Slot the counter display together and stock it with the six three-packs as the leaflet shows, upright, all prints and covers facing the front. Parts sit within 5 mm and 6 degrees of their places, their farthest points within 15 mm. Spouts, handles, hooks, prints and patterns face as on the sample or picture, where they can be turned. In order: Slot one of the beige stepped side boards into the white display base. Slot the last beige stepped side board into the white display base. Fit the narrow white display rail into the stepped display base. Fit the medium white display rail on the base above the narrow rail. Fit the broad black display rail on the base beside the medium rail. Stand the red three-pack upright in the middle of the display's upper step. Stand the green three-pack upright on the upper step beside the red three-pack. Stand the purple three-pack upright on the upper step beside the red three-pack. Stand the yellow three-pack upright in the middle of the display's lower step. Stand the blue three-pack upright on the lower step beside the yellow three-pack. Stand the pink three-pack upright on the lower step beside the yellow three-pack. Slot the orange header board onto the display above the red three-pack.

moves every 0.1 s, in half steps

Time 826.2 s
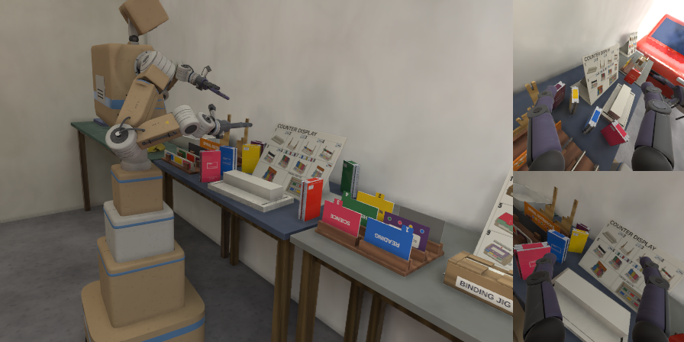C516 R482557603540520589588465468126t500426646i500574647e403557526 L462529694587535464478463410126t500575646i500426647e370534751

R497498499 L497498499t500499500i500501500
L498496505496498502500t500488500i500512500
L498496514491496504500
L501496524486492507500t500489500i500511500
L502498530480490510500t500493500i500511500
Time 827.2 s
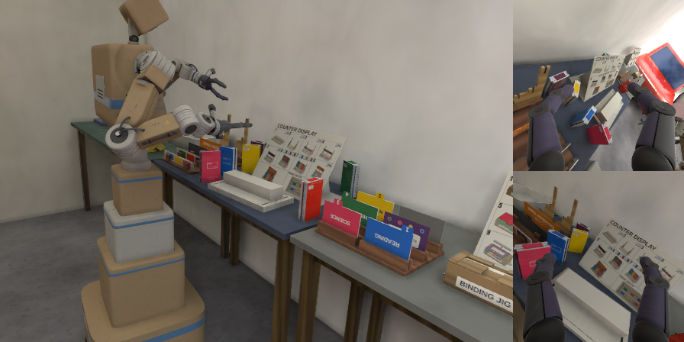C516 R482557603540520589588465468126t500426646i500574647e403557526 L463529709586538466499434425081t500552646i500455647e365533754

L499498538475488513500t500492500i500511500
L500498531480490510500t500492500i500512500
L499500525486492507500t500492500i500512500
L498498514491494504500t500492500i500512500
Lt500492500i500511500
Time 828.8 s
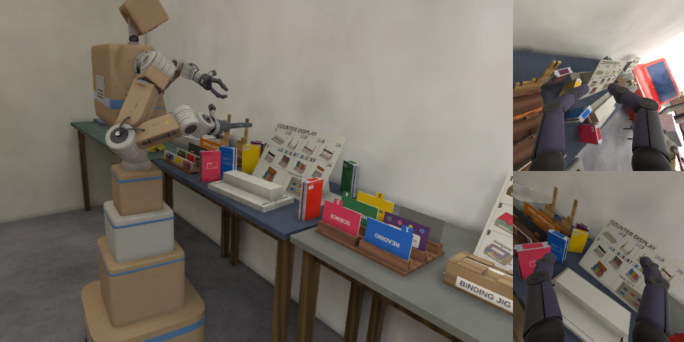C516 R482557603540520589588465468126t500426646i500574647e403557526 L463530715586539467510424435028t500523646i500478647e362531755

B500500493
B499500481
B498500468
B497500455
B496499445
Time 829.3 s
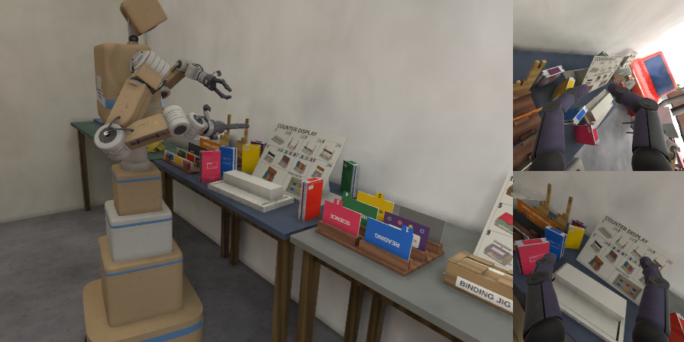C516 R478557594548520586585465461126t500426646i500574647e393557524 L470530707582539459504424435028t500523646i500478647e372531755

B496499435
B496500429
B495500426
B495499420
B495499421
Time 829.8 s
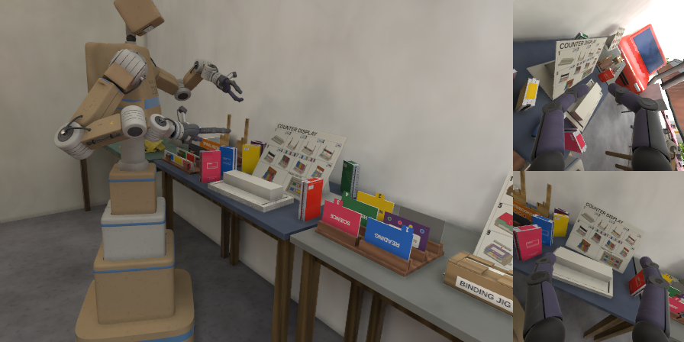C516 R464557567568520570572465440126t500426646i500574647e364557521 L485530679569539439487424436028t500523646i500478647e404531751

B495500424
B495500428
B496500435
B497499444
B497499456
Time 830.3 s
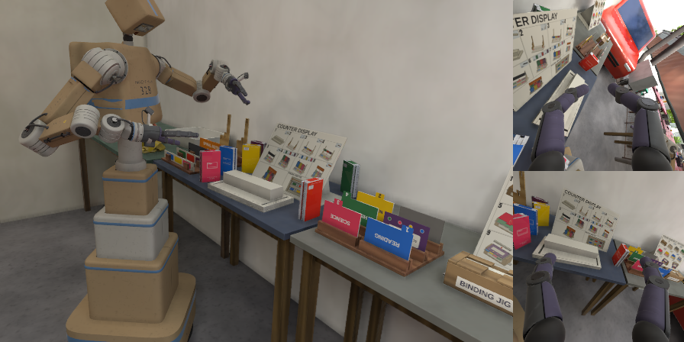C516 R444557546583520551555465424126t500426646i500574647e336557527 L492530649552539424472424441028t500523646i500478647e431531739

B498500466
B499500480
hold
hold
hold
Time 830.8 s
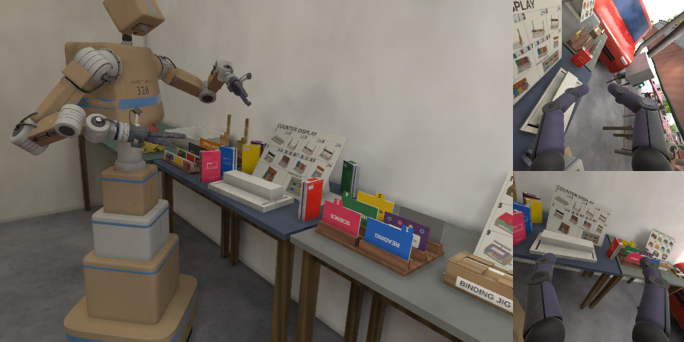C516 R438557541587520546550465421126t500426646i500574647e329557529 L493530641547539421468424443028t500523646i500478647e438531734

hold
L499498512496496506500
L502498521492492515500
L504498531488488521500
L507498537487484527500
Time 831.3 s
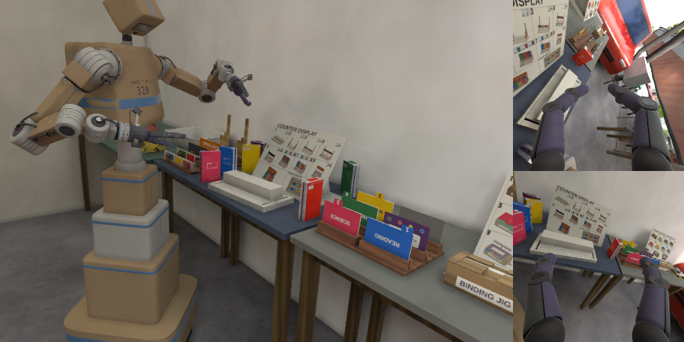C516 R438557541587520546550465421126t500426646i500574647e329557529 L494530645547540421478419446028t500523646i500478647e436531737

L508500543486482530500
L508500543484482530500
L508500543484484530500
L509498545486482530500
L506500544486482530500
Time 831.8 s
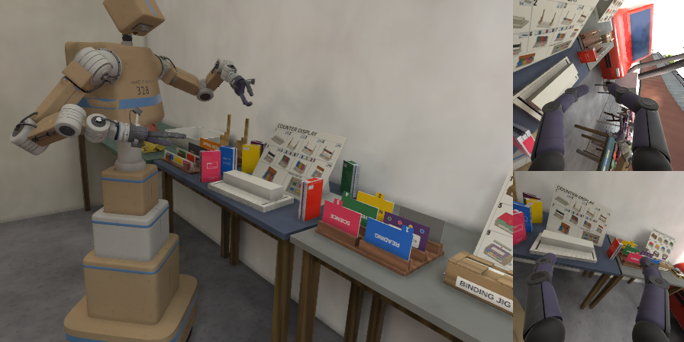C516 R438557541587520546550465421126t500426646i500574647e329557529 L497530656548542423510410457028t500523646i500478647e433530742

L504500545484482530500
L504500545484482530500
L504498545486482530500
L502498544486482530500
L502498544485482528500
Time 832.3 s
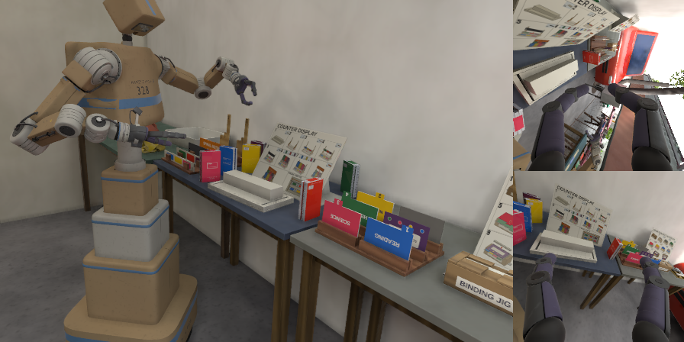C516 R438557541587520546550465421126t500426646i500574647e329557529 L498531668549545425541412474028t500523646i500478647e428527747

L501500547485480528500
L501500547484480530500
L500500545486482530500e480480523
L500498545485482528500
L498498546485480528500
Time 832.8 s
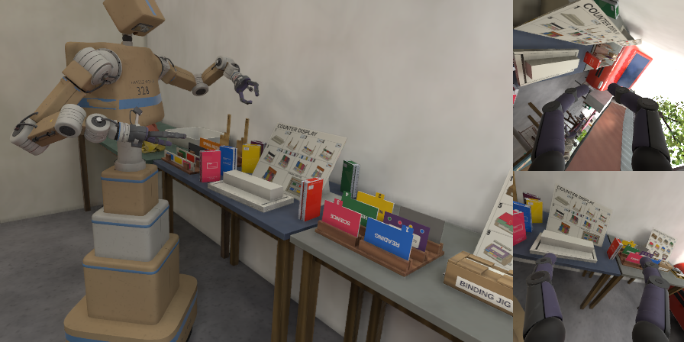C516 R438557541587520546550465421126t500426646i500574647e329558529 L499531680550547427565424495028t500523646i500478647e423524753

L496500547483480529500
L496500545483480529500
L496500545484480530500e479476520
L496500545486480530500
L494500546485480528500
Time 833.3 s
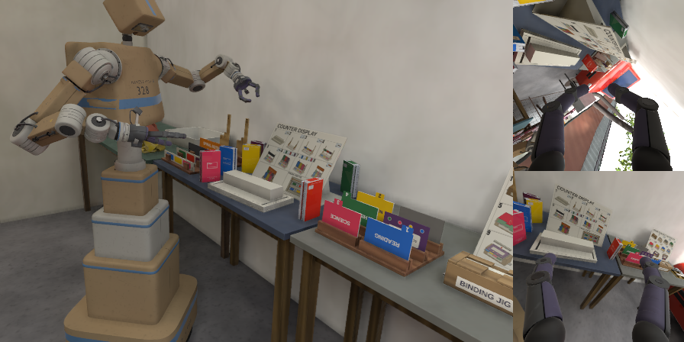C516 R438557541587520546550465421126t500426646i500574647e329557529 L499532693550550429582446519028t500523646i500478647e418519757

L491500545484480526500
L491500545484480526500
L490500543483480529500
L490500543483480529500e483484511
L490502543485480528500e478476513
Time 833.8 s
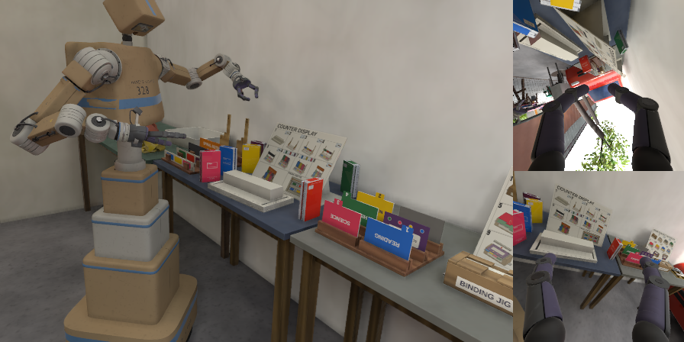C516 R438557541587520546550465421126t500426646i500574647e329557529 L497533705550552430587473542028t500523646i500478647e412516761

L488502544485480528500e478474513
L487502545483478529500e480484510
L486502543482478527500
L486502543484478526500
L486502543484478526500
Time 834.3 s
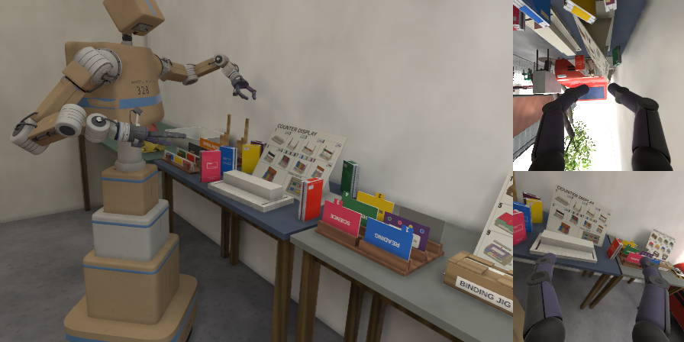C516 R438557542587520546550465421126t500426646i500574647e329557529 L494534717550554432580502560028t500523646i500478647e407511764

L485502541484478526500
L482504540485478528500
L481504538484478526500
L482504540482478527500
L482506540484478526500
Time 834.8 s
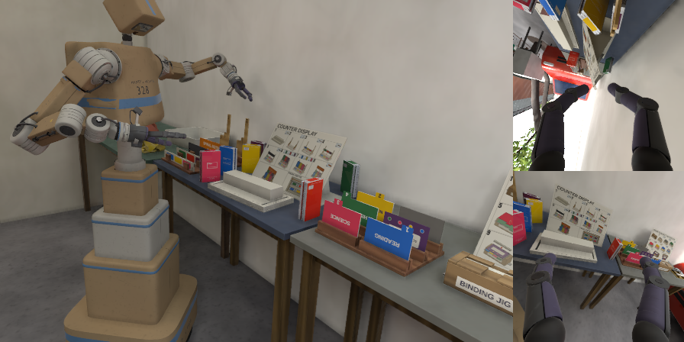C516 R438557542587520546550465421126t500426646i500574647e329557529 L491536728551555434562530572028t500523646i500478647e403508765

L481504538485480523500e485484505
L487502522492488515500
L492498506496494506500
hold
hold
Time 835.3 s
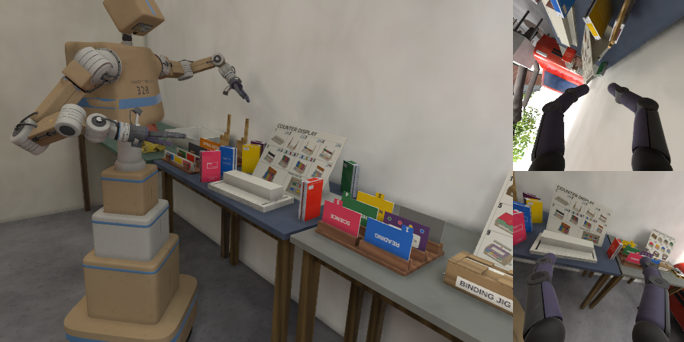C516 R438557542587520546550465421126t500426646i500574647e329557529 L488537734551556435550543576028t500523646i500478647e401507766

hold
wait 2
L498494496
L499494494
hold
hold
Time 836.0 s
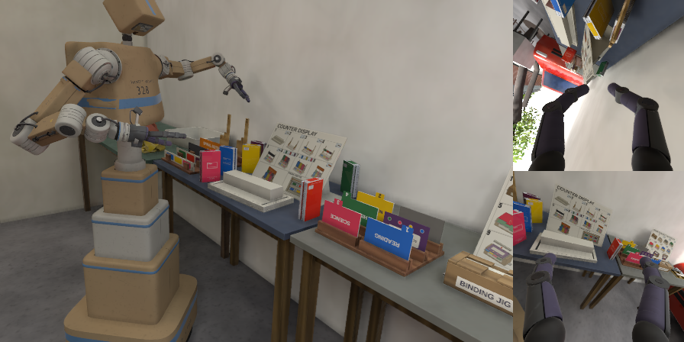C516 R438557542587520546550465421126t500426646i500574647e329557529 L489537733551556435550542576028t500523646i500478647e401507766

hold
L489500514494492510500
L480504532487482520500e492498502
L478506540485478523500e489496501
L477506538484478526500e492490502
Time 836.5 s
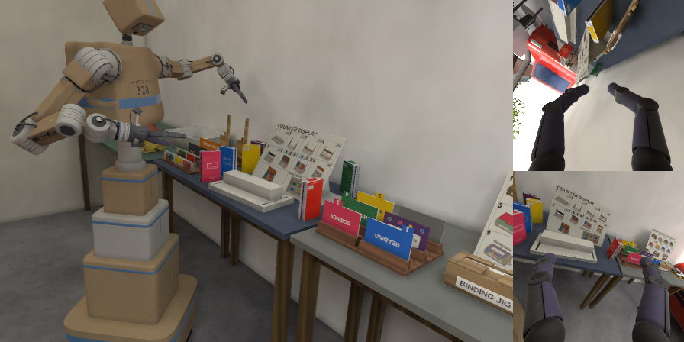C516 R438557542587520546550465421126t500426646i500574647e329557529 L485539740551557436534555576028t500523646i500478647e399506766

Re500500500 L478506536484476526500e492490502
L478508536484476526500e494492501
L478508536483476524500e496496500
L475510535483476524500e495498503
L475508535484476526500
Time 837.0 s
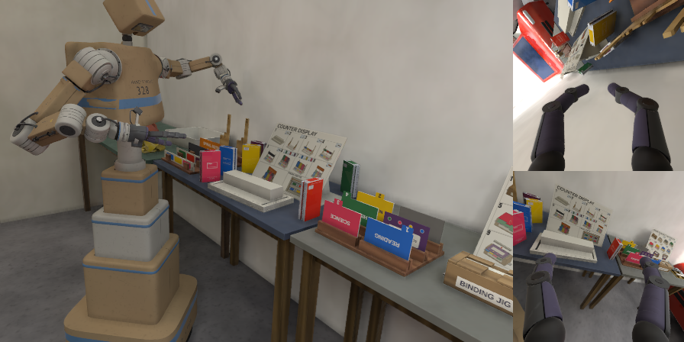C516 R438557542587520546550465421126t500426646i500574647e329558529 L480542750551559438503571570028t500523646i500478647e398505767

L477510534484476526500
L480508528487480520500
L482508522488482517500
L483506520490484516500e496492502
L484506517492486515500e492490502
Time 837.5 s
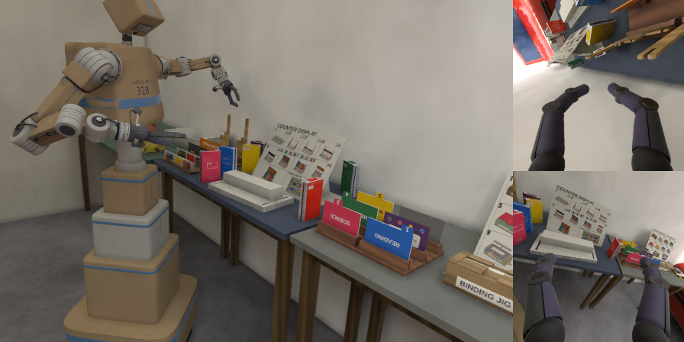C516 R438557542587520546550465421126t500426646i500574647e329558529 L475545758551561440478577560028t500523646i500478647e397503767

L485508514491486513500e494492501
L487508513491486513500e494496501
L487508513492488511500e494502501
L490504507496492506500e496504500
Le498502501
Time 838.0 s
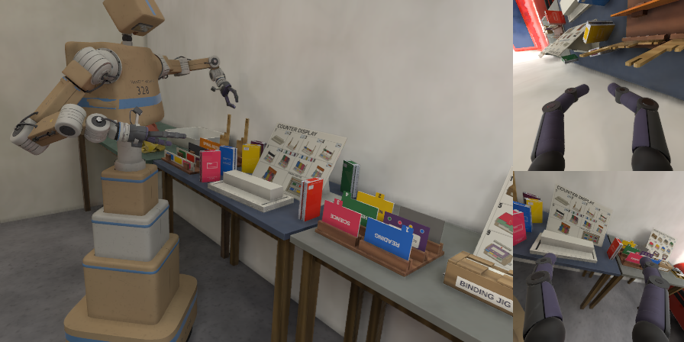C516 R438557542587520546550465421126t500426646i500574647e329558529 L473547761552562441466578552028t500523646i500478647e396502767

L498496496500500500500
hold
hold
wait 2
L500496496
L506498495
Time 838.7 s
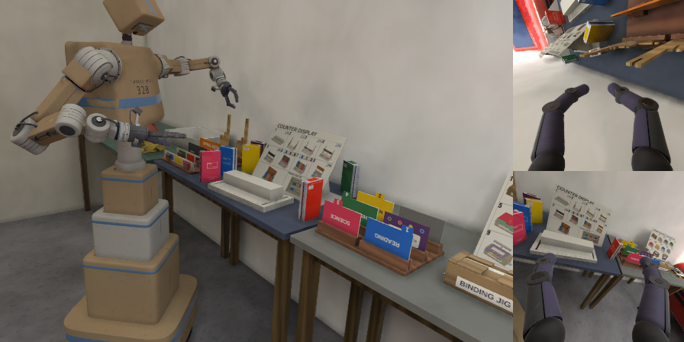C516 R438557542587520546550465421126t500426646i500574647e329557529 L473547761552562441466578552028t500523646i500478647e396502767

L512500492502502499500
L516500487
L520500486502502499500
L524500486504502498500
L526500485504504498500
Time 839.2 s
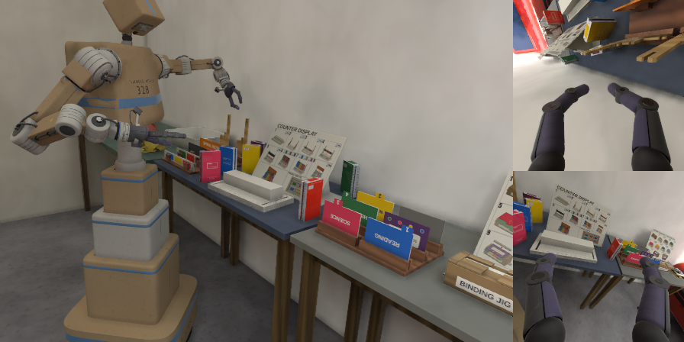C516 R438557542587520546550465421126t500426646i500574647e329557529 L479548758551563441468577555028t500523646i500478647e399501766

L525498483504504498500
L525498483504502498500e510492497
L523494484503502496500e505490497
L518492487503504496500e505486497
L513492491505504497500e496472500
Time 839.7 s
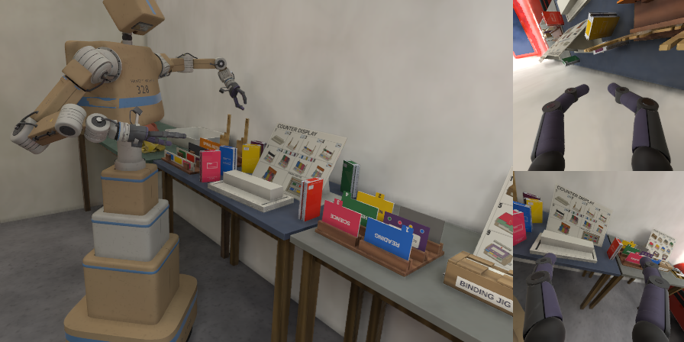C516 R438557542587520546550465421126t500426646i500574647e329557529 L486548754550563441471576558028t500523646i500478647e402497765

L509492496e491468500
L502490499504500500500e488466499
L491492504e487474500
L486494507e483478502
L482494509500498500500e480480501
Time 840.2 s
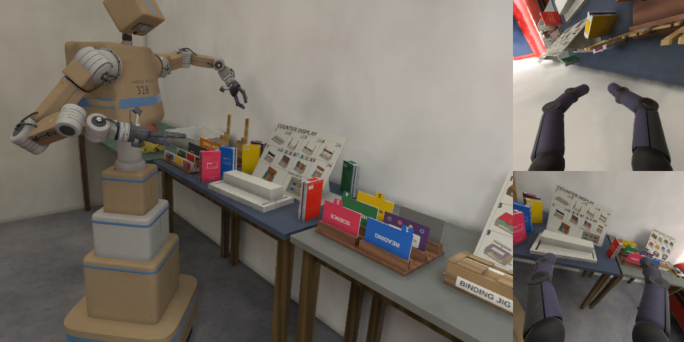C516 R438557542587520546550465421126t500426646i500574647e329557529 L485546755550565442471575559028t500523646i500478647e399490765

L477496512498498501500e479480502
L471498514498496501500e474484502
L470498515496496502500e474486502
L468498512495496503500e476488501
L468498512495496503500e476490501
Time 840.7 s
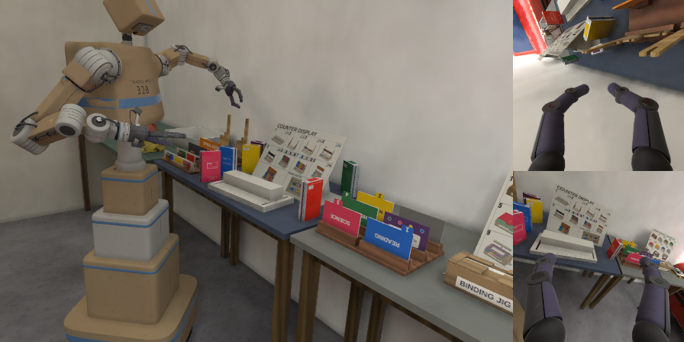C516 R438557542587520546550465421126t500426646i500574647e329557529 L479546759551563442468577556028t500523646i500478647e393486766

L469500509496496502500e476494501
L472500507496496502500e480496501
L479498504496498502500e485496501
L484498504496498502500e489498501
L489500501e494500501
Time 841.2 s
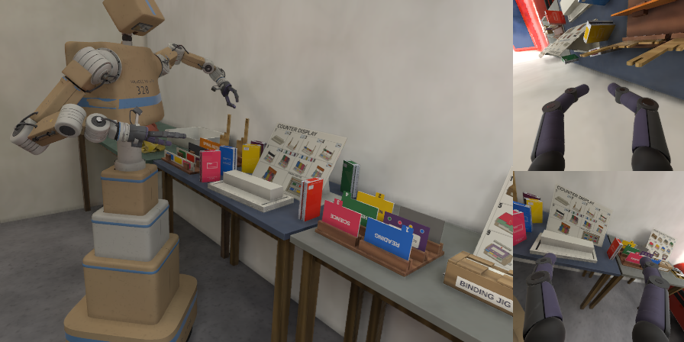C516 R438557542587520546550465421126t500426646i500574647e329557529 L473547761552562441466578552028t500523646i500478647e388485766

hold
hold
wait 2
L490498503496494504500
L484500508492488511500
L478506513491482518500
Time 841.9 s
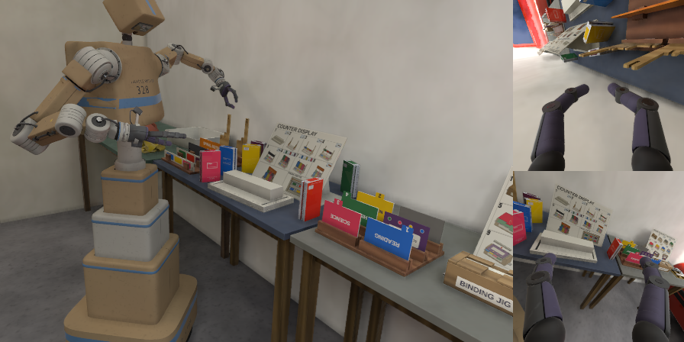C516 R438557542587520546550465421126t500426646i500574647e329557529 L472547762552562441461578548028t500523646i500478647e387485766

L477512516489480523500
L477512516487478524500
L475514517486476525500
L475514517487476524500
L475516517487474524500
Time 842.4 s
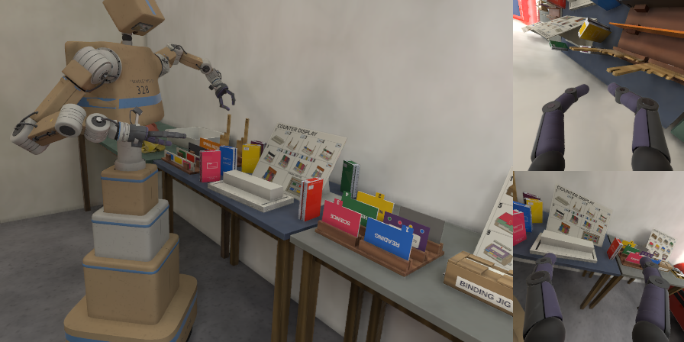C516 R438557542587520546550465421126t500426646i500574647e329557529 L465552767550567444436572529028t500523646i500478647e386485766

L475516517487474524500
L474518515486474525500
L475518513487476524500
L476520514488476526500
L476520514490474525500
